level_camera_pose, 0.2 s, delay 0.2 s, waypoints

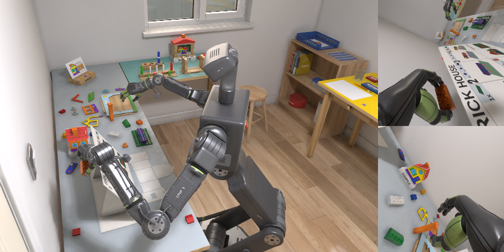R -322 916 1611, -50 82 28, -81 -33 -48, 55, tips 15 12 124, 23 82 126, 6 82 126, -10 40 66, -22 39 59. L -376 838 938, -47 88 5, 28 20 -94, 58, tips 15 -11 124, 24 -84 125, 6 -84 125, -10 -42 56, -22 -42 51. Base. Camera 1109, 2 56 83, 100 -3 0
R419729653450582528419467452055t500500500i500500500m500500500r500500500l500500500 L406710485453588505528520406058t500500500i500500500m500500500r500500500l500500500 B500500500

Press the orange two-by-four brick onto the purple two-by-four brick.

R419729653450582527419467452055m501500499r500500499 L411694499438578494520508402043t501479497i499511499m500511498r501500500l501501501 B500500499
